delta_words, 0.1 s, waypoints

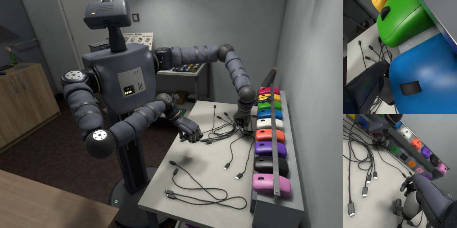R 37 590 740, 0 100 0, 93 0 -36, 12, tips 17 27 106, 18 66 108, 6 43 74, -10 40 66, -21 39 59. L 314 641 839, -4 91 -40, -11 -40 -91, 0, tips 14 -38 106, 19 -51 108, 6 -44 67, -10 -41 59, -21 -40 54. Base. Camera 672, -4 51 86, 100 8 0

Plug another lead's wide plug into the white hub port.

R right 0 tipaway 0 close 1t500500500i500500500m500500500r500500501l500500500 L away 1 tipaway 5 tipright 2 open 1t504496498i501504498m500500500r500499499l500500500 B500500500
